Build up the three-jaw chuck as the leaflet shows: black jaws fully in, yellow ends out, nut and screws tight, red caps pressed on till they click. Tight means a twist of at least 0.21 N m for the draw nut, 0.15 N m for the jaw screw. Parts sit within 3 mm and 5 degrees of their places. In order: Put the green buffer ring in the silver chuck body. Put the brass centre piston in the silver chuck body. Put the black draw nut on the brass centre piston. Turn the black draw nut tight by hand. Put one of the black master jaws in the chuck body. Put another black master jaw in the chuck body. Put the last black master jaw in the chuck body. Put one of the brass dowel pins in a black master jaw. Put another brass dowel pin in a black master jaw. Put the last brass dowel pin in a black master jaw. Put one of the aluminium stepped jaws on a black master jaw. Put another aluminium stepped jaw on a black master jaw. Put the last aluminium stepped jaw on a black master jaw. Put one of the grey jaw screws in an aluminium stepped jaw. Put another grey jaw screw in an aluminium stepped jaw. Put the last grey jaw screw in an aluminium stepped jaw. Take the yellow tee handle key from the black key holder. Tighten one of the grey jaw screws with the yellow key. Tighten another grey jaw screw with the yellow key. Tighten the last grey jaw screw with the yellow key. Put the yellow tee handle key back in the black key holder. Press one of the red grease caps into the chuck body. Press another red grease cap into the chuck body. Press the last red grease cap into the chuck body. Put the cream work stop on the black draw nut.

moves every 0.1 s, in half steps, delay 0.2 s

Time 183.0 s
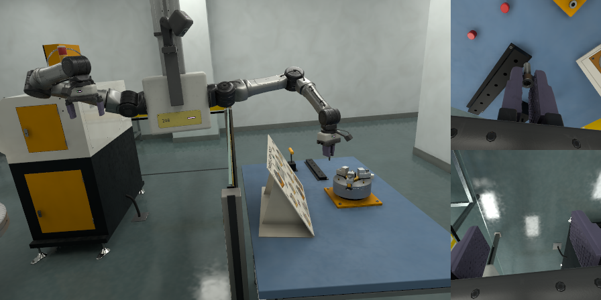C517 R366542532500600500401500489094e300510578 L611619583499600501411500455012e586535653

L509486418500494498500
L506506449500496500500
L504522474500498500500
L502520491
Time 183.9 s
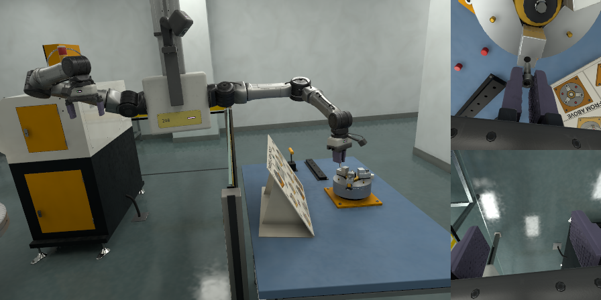C517 R366542532500600500401500488094e300510578 L614618561500600501414500450012e589546634

L500510500
L500510500
L500510498
L500512500
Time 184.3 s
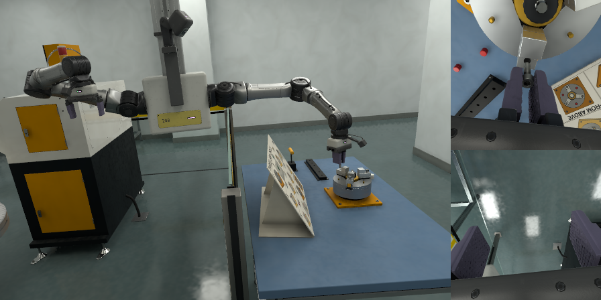C517 R366542532500600500401500489094e300510578 L614620561500600501414500450012e589546633

L500512500
L500512500
L500512500
L500512500
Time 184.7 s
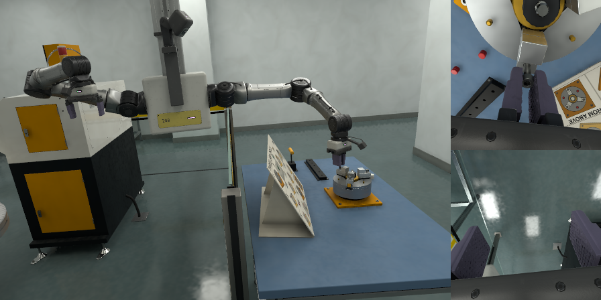C517 R366542532500600500401500489094e300510578 L614622560500600501414500450012e589547632

L500512500
L500512500
L500510500
L500510500
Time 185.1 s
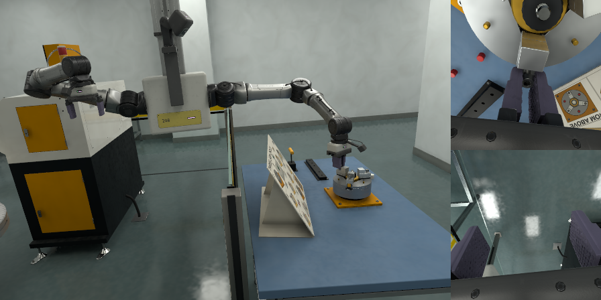C517 R366542532500600500401500489094e300510578 L614625560500600501414500450012e589547632

hold
hold
L500502500500500500522
hold
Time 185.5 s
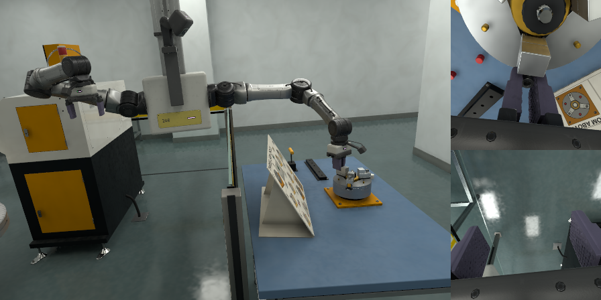C517 R366542532500600500401500489094e300510578 L614626561500600501414500450012e589548631

hold
hold
hold
hold
hold
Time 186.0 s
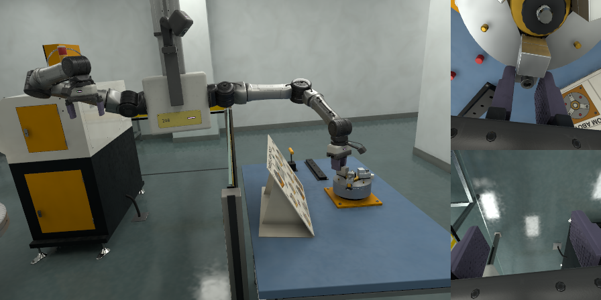C517 R366542532500600500401500489094e300510578 L614627561500600501414500450034e589548631

hold
L500476500
L497454505
L491450523500504500500
L482464543500508500500
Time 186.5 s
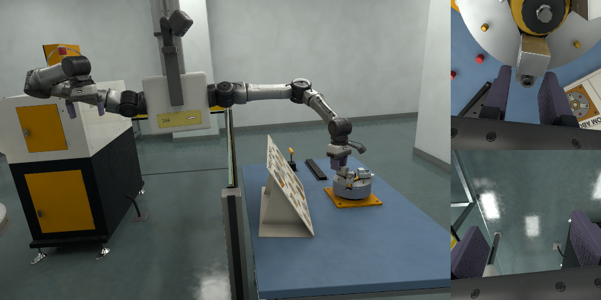C517 R366542532500600500401500489094e300510578 L614625560500600501414500450034e589547632

L471482569500512500500e494466569
L461500587500516500500
L455506603500520500500
L451508612500520502500
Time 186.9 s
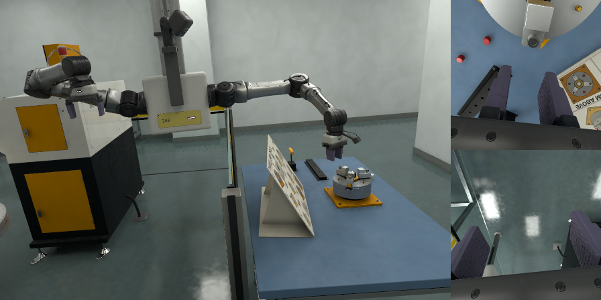C517 R366541532500600500401500489094e300510578 L610617569500600501411500454034e588541642

L449508613500520502500
L449508613500522502500e463456585
L451506612500522500500
L451506612500522500500
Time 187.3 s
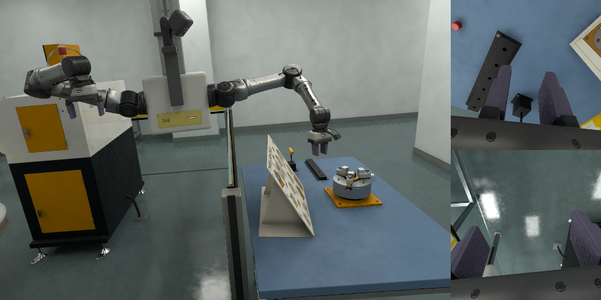C517 R366542532500600500401500489094e300510578 L598619595500600500405500470034e581528664

L449506615500520502500
L449506613500520502500e446456566
L450506610500520500500e443460563
L453508606500520500500e445462552
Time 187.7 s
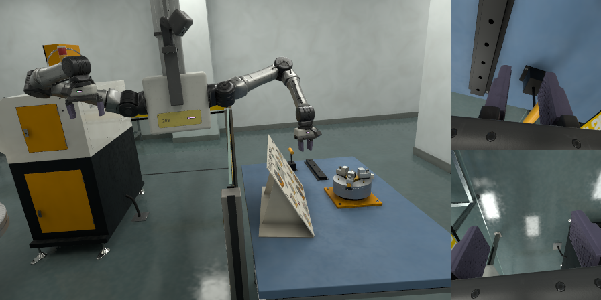C517 R366542532500600500401500489094e300510578 L589620616500600500401500483034e573520676

L463506587500516502500e454468540
L474502562502512501500e467478526
L487500530
L494500510500502500500
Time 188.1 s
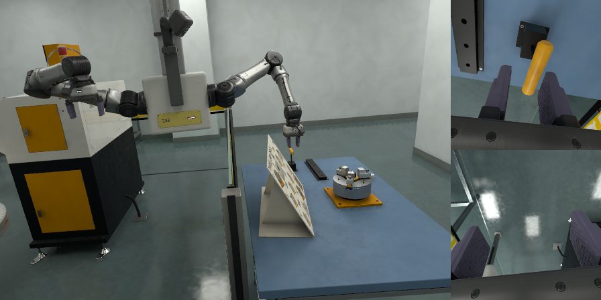C517 R366542532500600500401500489094e300510578 L579621638500600500400500497034e562513687

hold
hold
hold
hold
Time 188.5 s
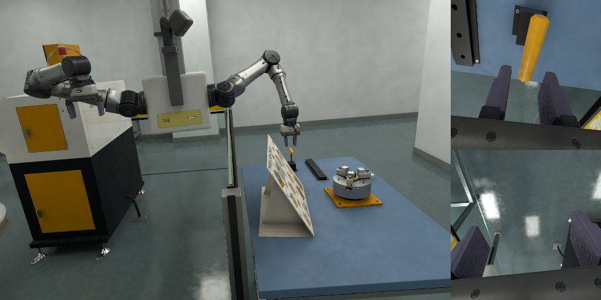C517 R366542532500600500401500489094e300510578 L577621642500600500400500500034e560511689

L502500500
hold
L502502500
hold
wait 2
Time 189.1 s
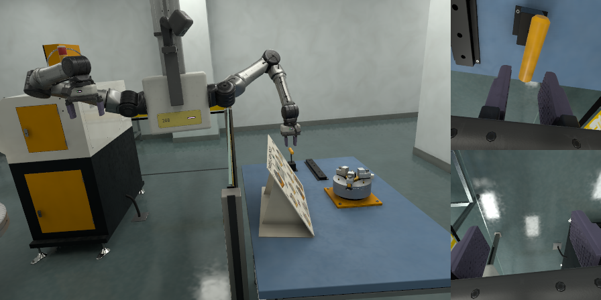C517 R366542532500600500401500489094e300510578 L578621642500600500400500500034e560511689

L498508484
L497516468500502500500
L497526468
L498534482500502500500
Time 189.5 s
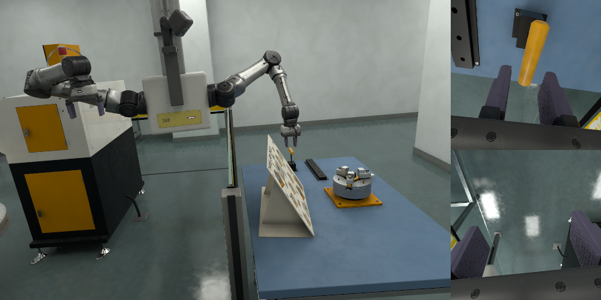C517 R366542532500600500401500489094e300510578 L578623639500600500400500500034e561512689

L499538494
L500538498
L500538500e517530492
L500534502e512528497
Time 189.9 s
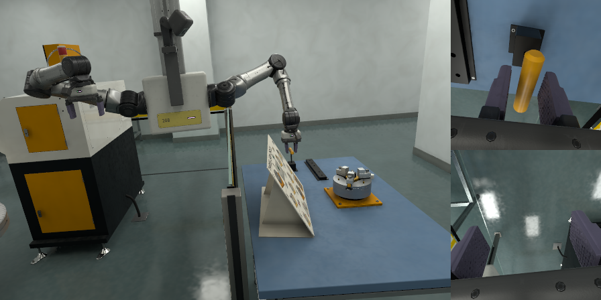C517 R366542532500600500401500489094e300510578 L577631636500600500400500502034e568519683

L500520502e507516496
hold
L500500500
hold
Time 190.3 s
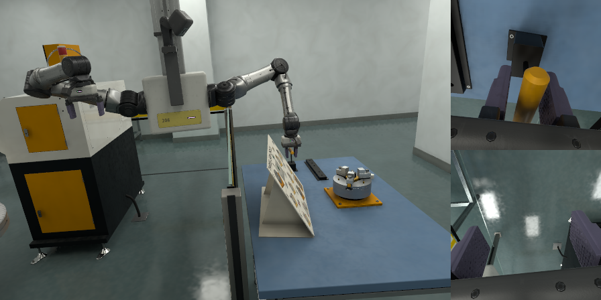C517 R366542532500600500401500489094e300510578 L577635636500600500400500502034e570523683

hold
hold
L500500500500500500466
hold
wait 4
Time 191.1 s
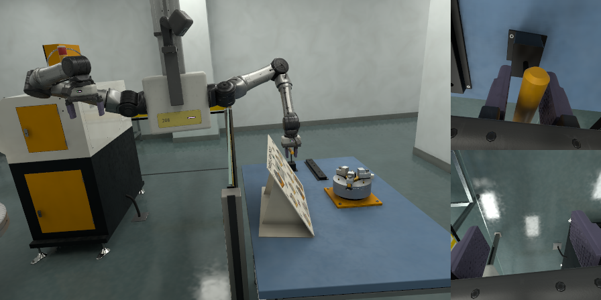C517 R366542532500600500401500489094e300510578 L577635636500600500400500502026e570523683

hold
hold
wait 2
L500490500
L500480498
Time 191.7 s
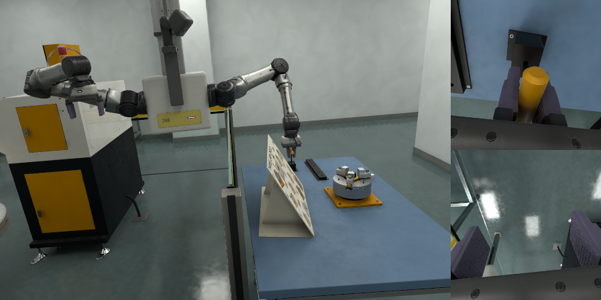C517 R366542532500600500401500489094e300510578 L577635636500600500400500502017e570523683

L500470500
L500462500
L500458500
L500458500e477474516
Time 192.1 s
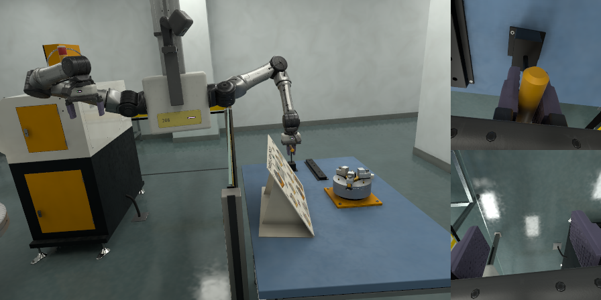C517 R366542532500600500401500489094e300510578 L577630636500600500400500502017e567518684

L501454498500498500500e475476516
L506452492500492500500
L515462478500476500500
L527476459500458500500
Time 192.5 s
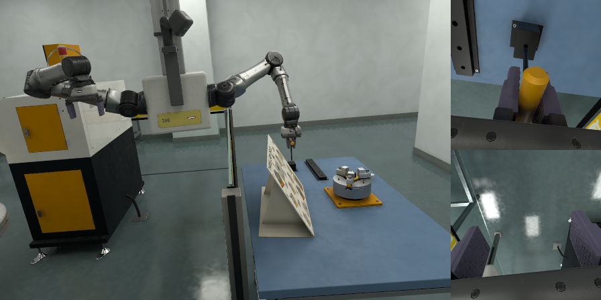C517 R366542532500600500401500489094e300510578 L578620635500600500400500499017e562512687

L539482439500440500500
L547484429500428500500e535530473
L550484426500424500500e538534468
L550484426500422500500e538530460
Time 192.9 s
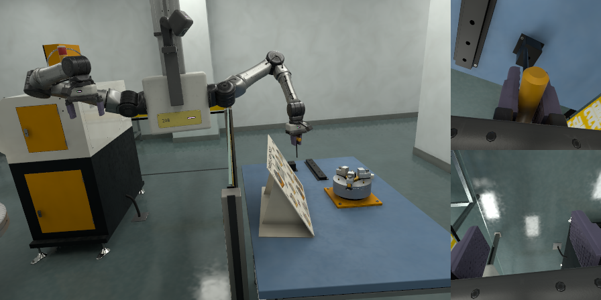C517 R366541532500600500401500489094e300510578 L584616626500600501406500466017e565513684

L550482424500422500500e537528456
L550482424500422500500
L550482426500422498500
L550484426500422498500
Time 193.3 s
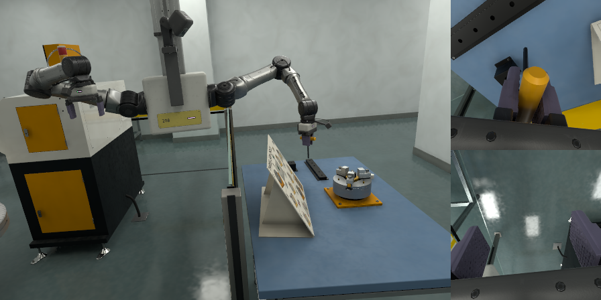C517 R366542532500600500401500489094e300510578 L594612610499600500440500420017e573520676

L550484424500422500500
L552484424500422500500
L550484426500422500500
L550482426500422498500
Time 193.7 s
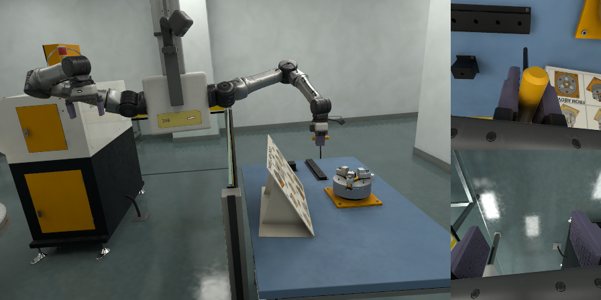C517 R366542532500600500401500489094e300510578 L605608594499600500493500400017e580526665

L550482426500422498500
L550484424500422498500
L550484424500422500500
L550484424500422500500
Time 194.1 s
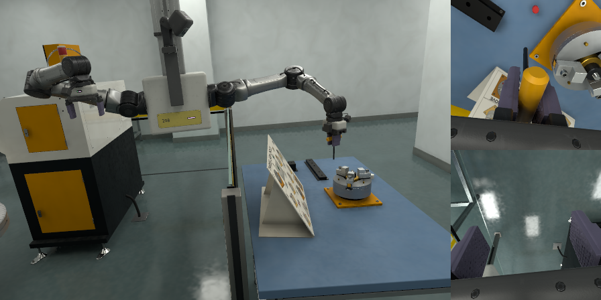C517 R366542532500600500401500489094e300510578 L617604576499600500555500416017e587535648

L550482426500422498500
L550482426500422498500
L552482424500422498500
L550484426501424498500e495534402
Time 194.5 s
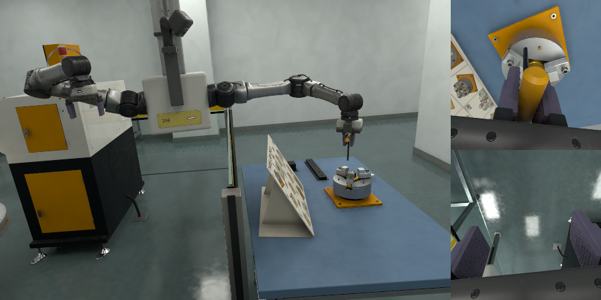C517 R366542532500600500401500489094e300510578 L626601563499600499589500454017e589542637

L544486434501432498500e490522404
L537488446500444498500e488516414
L525508467500464498500
L515522484500482498500
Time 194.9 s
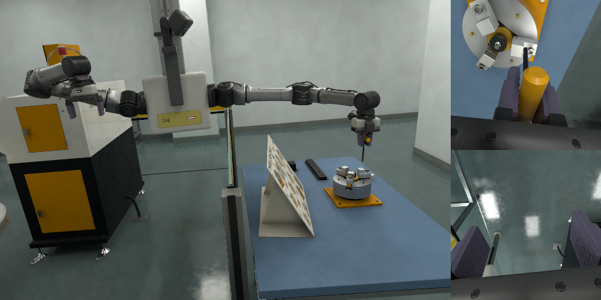C517 R366542532500600500401500489094e300510578 L636598548499600499600501505017e588550616

L507520494501492498500
hold
hold
hold
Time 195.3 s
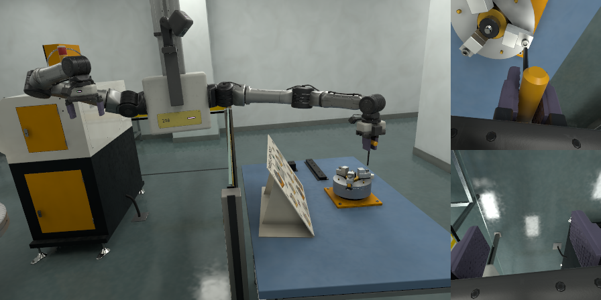C517 R366542532500600500401500488094e300510578 L639601544500600500598500518017e586553607

L500512500
L498524500
L498526500
L500518500
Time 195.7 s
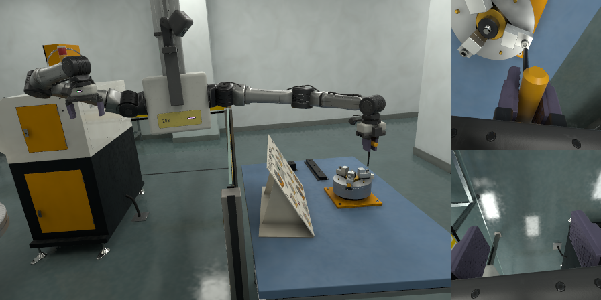C517 R366542532500600500401500489094e300510578 L639603544500600500598500518017e586553607

L502510500
hold
L500500502
hold
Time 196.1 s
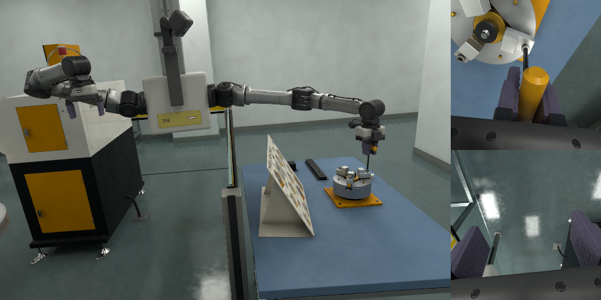C517 R366542532500600500401500489094e300510578 L639606544500600500598500518017e586554607

hold
hold
L500500500500500500508
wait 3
L499500504
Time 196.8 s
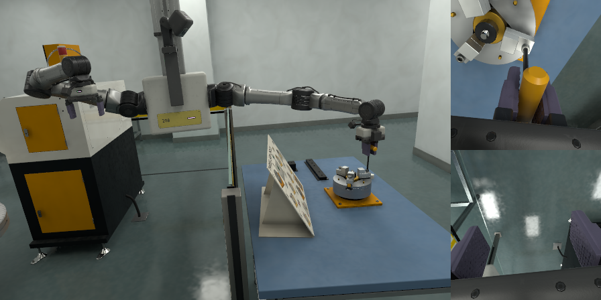C517 R366542532500600500401500489094e300510578 L639607545500600500598500518017e586554607

L497500507
L497500507
L499500502500500500508
hold
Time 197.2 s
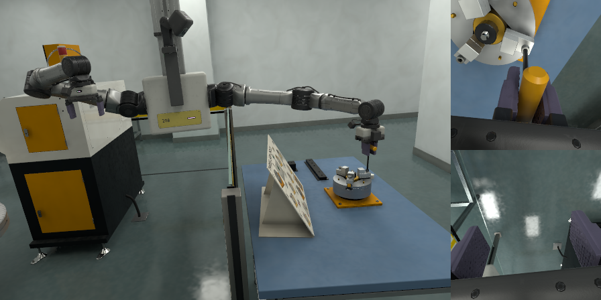C517 R366541532500600500401500489094e300510578 L638607545500600499598500518018e586554608

hold
L500500500500500502490
hold
hold
hold
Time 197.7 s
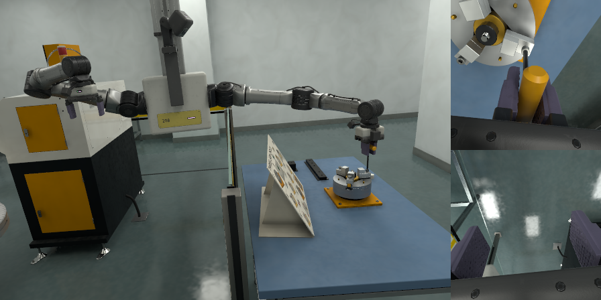C517 R366542532500600500401500489094e300510578 L638607545500600499598500518018e587554609

hold
hold
hold
L500498498500524500500
L500498498500554500500
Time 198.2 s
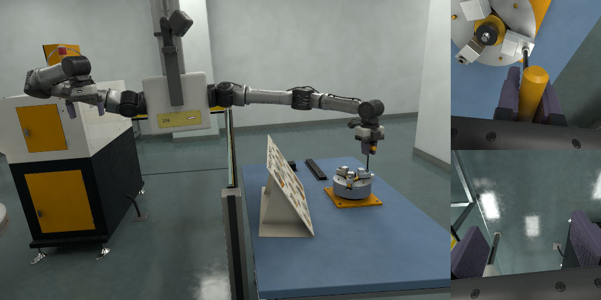C517 R366542532500600500401500489094e300510578 L638607545500600499598500518017e586554609

L500498500500584500500
L500500500500606500500
L500500500500616500500
L498500500500618500500
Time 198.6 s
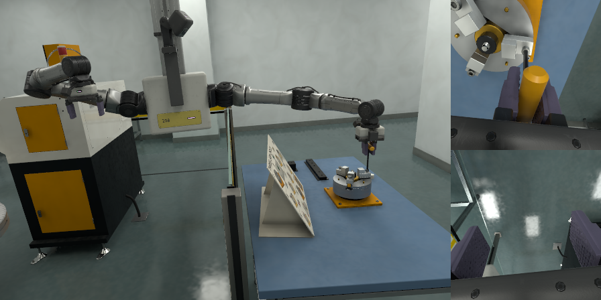C517 R366542532500600500401500489094e300510578 L638606545500600500598500483017e586554608

L498500500500618500500
L500500500500618500500e500494498
L500500500500620500500
L500500500500620500500
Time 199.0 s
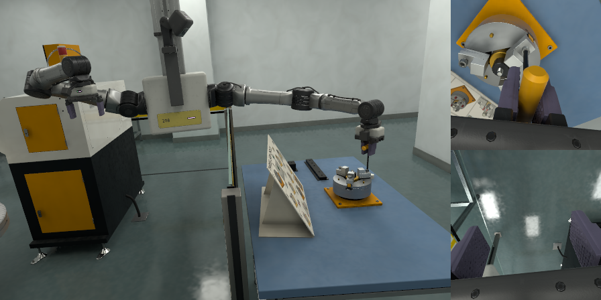C517 R366542532500600500401500489094e300510578 L638607545500600500551500414017e586555608

L500500500500618500500
L500500500500618500500
L500500500500620500500
L500500500500620500500
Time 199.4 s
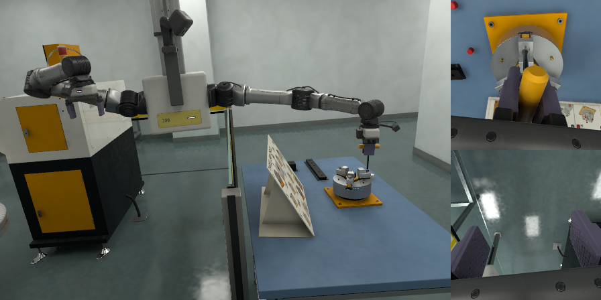C517 R366542532500600500401500489094e300510578 L638607545499600500467500406017e586554608

L500500500500618500500
L500500500500618500500e499492504
L500500500500620500500
L500500500500620500500
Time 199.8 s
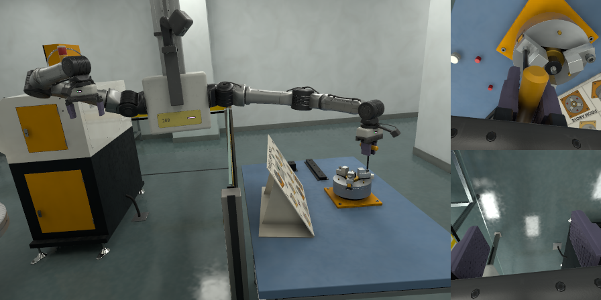C517 R366542532500600500401500489094e300510578 L638607545500600501403500475017e586554608

L500500500500618500500
L500500500500618500500
L500500500500618500500
L500500500500620500500
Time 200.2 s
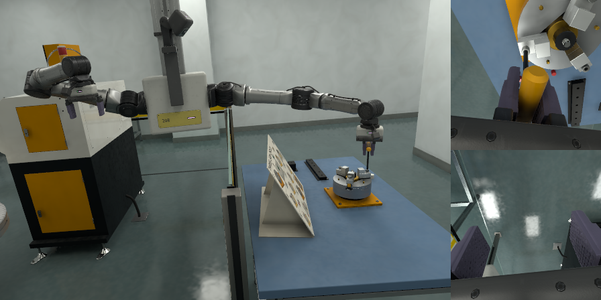C517 R366542532500600500401500489094e300510578 L638607545500600501413500549017e586554608

L500500500500620500500
L500500500500618500500e502494500
L500500500500618500500
L500500500500614500500
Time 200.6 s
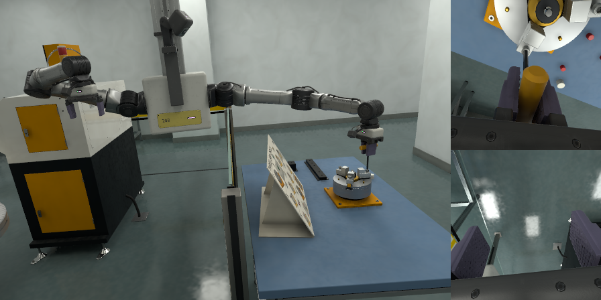C517 R366542532500600500401500489094e300510578 L638607545501600500482500598017e586554609

L500500500500596500500
L500498500500570500500
L500492500500538500500
L500488500500508500500
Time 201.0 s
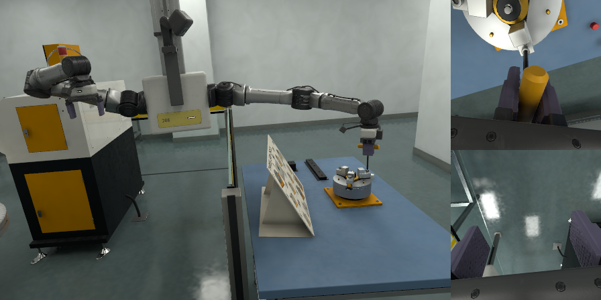C517 R366542532500600500401500489094e300510578 L638607545501600500558500581017e587554609

L500488500500476502500
L500496500500448502500
L500500500500418500500
L500500500500394500500
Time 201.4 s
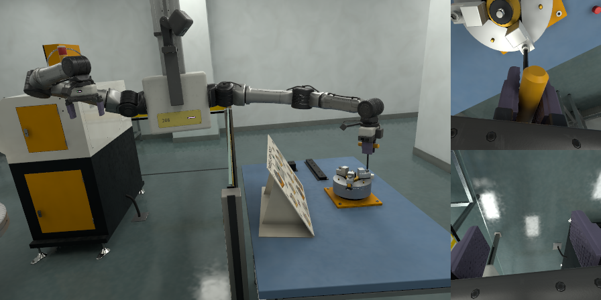C517 R366542532500600500401500489094e300510578 L638605545500600500565500576017e587553609

L500500500500382500500
L500500500500378500500e500492502
L500500500500378500500
L500498500500380500500
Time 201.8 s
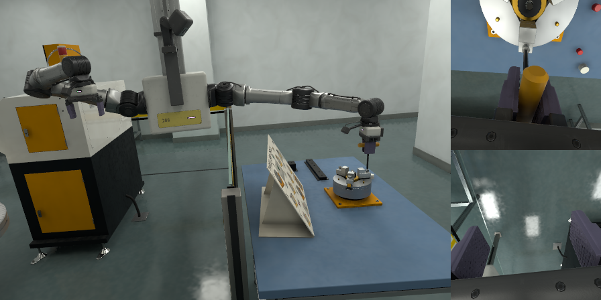C517 R366542532500600500401500489094e300510578 L638605545500600500488500599017e587553609

L500500500500380500500
L500500500500378500500
L500500500500378500500
L500500500500380502500
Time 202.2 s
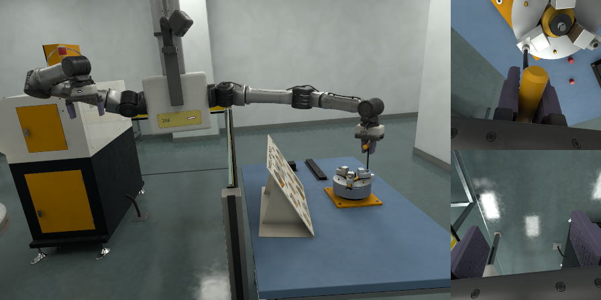C517 R366542532500600500401500489094e300510578 L638605545500600500422500563017e587553609

L500500500500378502500
L500500500500378500500
L500500500500380500500e500494502
L500500500500380500500
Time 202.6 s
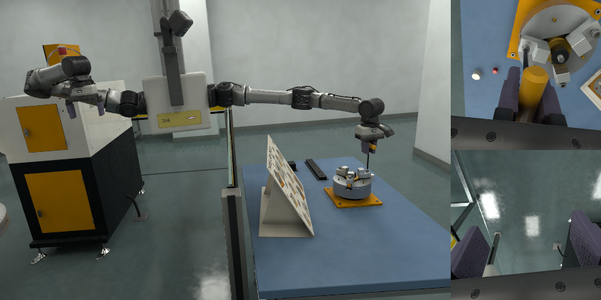C517 R366542532500600500401500489094e300510578 L638605545499600500402500479017e586554608

L500498500500378500500
L500500500500378500500
L500500500500378500500
L500500500500378500500
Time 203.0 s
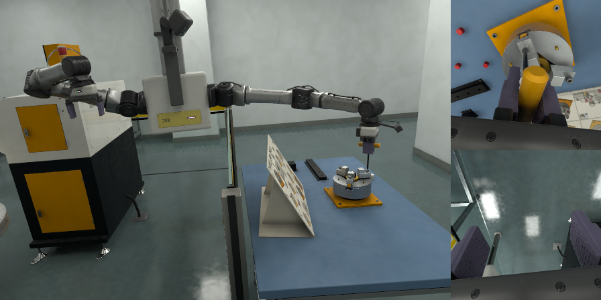C517 R366542532500600500401500489094e300510578 L638605545500600500455500411017e586554608

L500500500500378500500
L500500500500380500500
L500500500500380500500e500494502
L500498498500382500500
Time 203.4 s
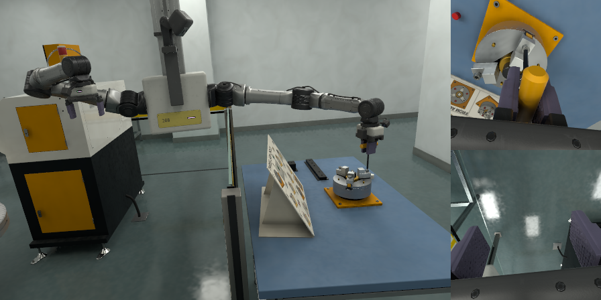C517 R366542532500600500401500489094e300510578 L638605545500600500551500414017e586554609

L502498500500402500500
L500500500500430500500
L500504500500462500500
L500506500
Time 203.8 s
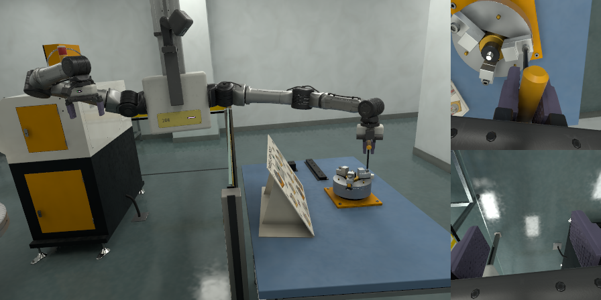C517 R366542532500600500401500489094e300510578 L638605545500600500597500474017e586554608

L500506500500498500500
L500506500
hold
hold
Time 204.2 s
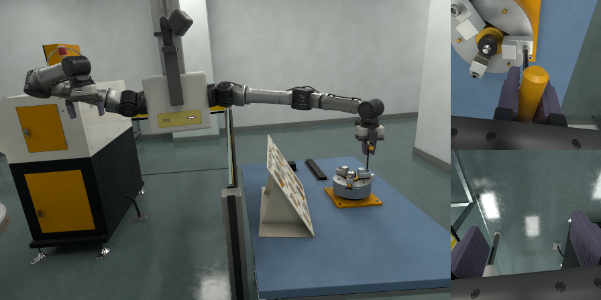C517 R366542532500600500401500489094e300510578 L638606545500600500599500485017e586554608

L500500500
hold
L500500500500504500500
L500500500500524500500
L500500500500550500500
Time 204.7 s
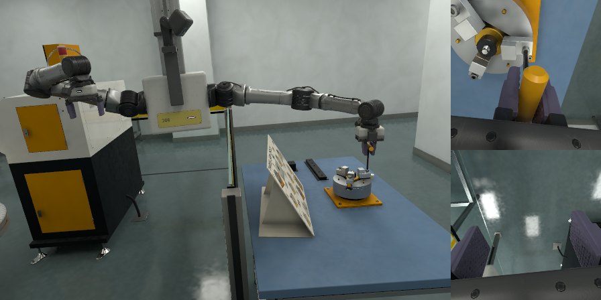C517 R366542532500600500401500489094e300510578 L638607545500600500599500484017e586554608

L500500500500582500500
L500500500500608500500
L500500500500618500500
L500500500500620500500
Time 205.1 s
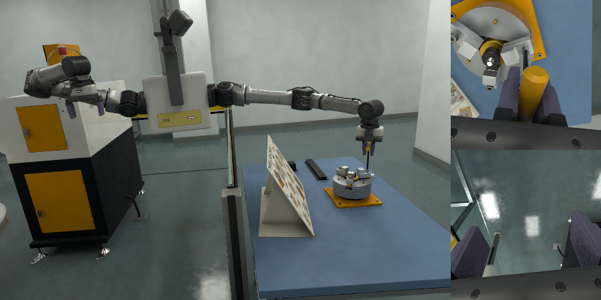C517 R366542532500600500401500489094e300510578 L638607545500600500575500434017e586555608

L500500500500620500500e500494500
L500500500500622500500
L500500500500622500500
L500500500500622500500
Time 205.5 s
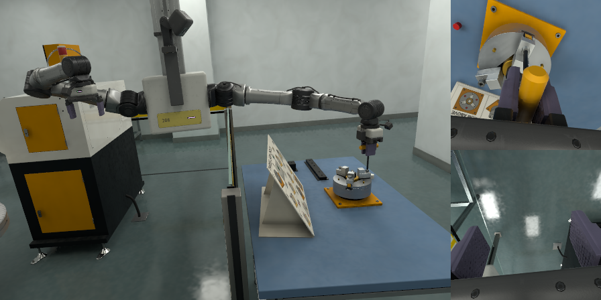C517 R366542532500600500401500489094e300510578 L638607545499600500496500400017e586554608

L500500500500620500500
L500500500500622500500
L500500500500622500500
L500500500500620500500
